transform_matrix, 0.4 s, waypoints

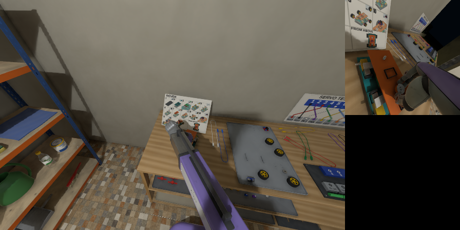R 630 181 908, 0 0 -100, 30 -95 0, 21, tips 15 29 122, 24 64 123, 7 64 123, -9 32 78, -18 32 71. Base. Camera 39 186 1680, 75 13 -65, 17 -99 0
matrix: 0.954 0.301 0.001 0.630 0.301 -0.954 -0.001 0.181 0.001 0.001 -1.000 0.908; gripper: 0.021; thumb: 0.015 0.029 0.122; index: 0.024 0.064 0.123; middle: 0.007 0.064 0.123; ring: -0.009 0.032 0.078; little: -0.018 0.032 0.071
base: 0.000 0.000 0.000

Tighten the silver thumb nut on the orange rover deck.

matrix: 0.976 0.218 0.000 0.631 0.218 -0.976 -0.002 0.182 -0.001 0.002 -1.000 0.908; gripper: 0.003; thumb: 0.018 0.057 0.110; index: 0.022 0.050 0.119; middle: 0.005 0.050 0.117; ring: -0.009 0.031 0.074; little: -0.016 0.031 0.067
